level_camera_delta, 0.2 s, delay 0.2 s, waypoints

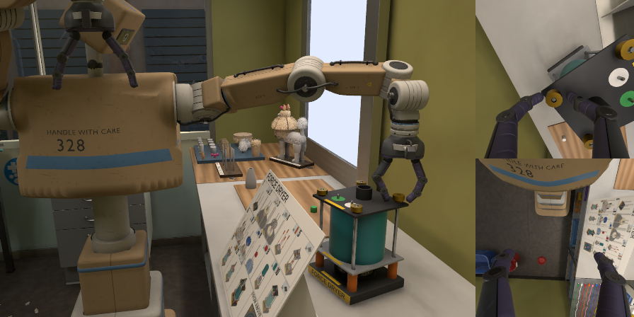R -286 52 823, 0 100 0, 99 0 17, 126, tips 0 -74 146, 0 74 147. L 372 335 895, 0 100 0, -99 0 14, 36, tips 0 27 146, 0 -26 147. Base. Camera 576, 0 26 97, 100 2 0

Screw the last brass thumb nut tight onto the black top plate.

R500500500500500500500 L500498499500446499499t500501500i500499500 B501500500
